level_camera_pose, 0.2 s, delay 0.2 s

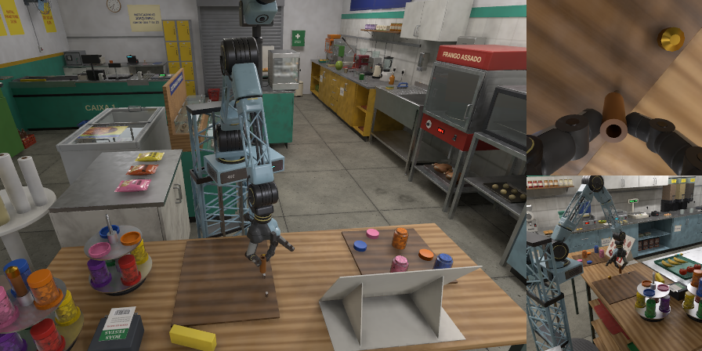R -5 793 894, -1 100 0, 78 0 62, 17, tips 0 -22 175, 30 119 161, 0 19 177, -30 118 163. Base. Camera 899, 0 45 89, 100 0 0
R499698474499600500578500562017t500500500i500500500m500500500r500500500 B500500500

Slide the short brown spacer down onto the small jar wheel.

R477680474499600500578500562002t500511495i500487508m500482493r500489508
